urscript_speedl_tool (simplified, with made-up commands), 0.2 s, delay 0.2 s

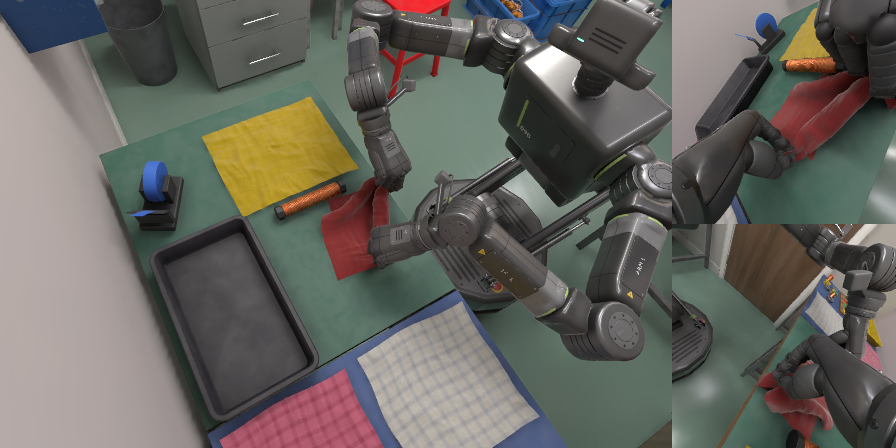R 170 786 515, 0 100 0, 58 0 -81, 0, tips 16 46 122, 24 49 125, 6 55 128, -10 43 56, -22 42 51. L 153 814 349, 0 100 0, 100 0 -4, 0, tips 18 -36 125, 21 -50 126, 7 -45 124, -10 -43 56, -22 -42 51. Base. Camera 1644, 6 89 45, 100 -7 0

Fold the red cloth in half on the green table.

right: speedl(in_tool([0.072, 0.004, 0.066, 0.01, 0.00, 0.19]), a=5)
right: rq_move(255)
right: set_thumb([0.000, 0.000, 0.000])
right: set_index([0.000, 0.000, 0.000])
right: set_middle([0.000, 0.000, 0.000])
right: set_ring([0.000, 0.000, 0.000])
right: set_little([0.000, 0.000, 0.000])
left: speedl(in_tool([0.069, 0.038, -0.002, 0.02, 0.00, 0.70]), a=5)
left: rq_move(255)
left: set_thumb([0.000, 0.000, 0.000])
left: set_index([0.000, 0.000, 0.000])
left: set_middle([0.000, 0.000, 0.000])
left: set_ring([0.000, 0.000, 0.000])
left: set_little([0.000, 0.000, 0.000])
set_base([0.000, 0.000, 0.00])
